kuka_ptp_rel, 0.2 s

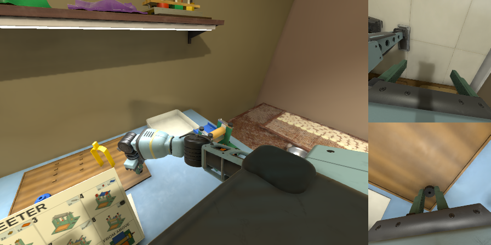R joints 75 6 -75 51 62 -82 -2, 559 -68 846, 1 0 -100, 72 -70 1, 25. L joints -5 15 -28 36 -158 17 -171, 14 324 417, -1 0 -100, 2 100 0, 110. Torso joints 505. Base. Camera 102 -49 1446, 67 -46 -59, -57 -82 0

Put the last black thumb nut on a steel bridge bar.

R: PTP_REL {A1 1.89, A2 1.83, A3 -1.61, A4 3.18, A5 2.50, A6 -1.10, A7 0.52}
R: GRIP(17.4)
L: PTP_REL {A1 0.01, A2 -0.04, A3 -0.02, A4 -0.12, A5 0.02, A6 -0.05, A7 -0.02}
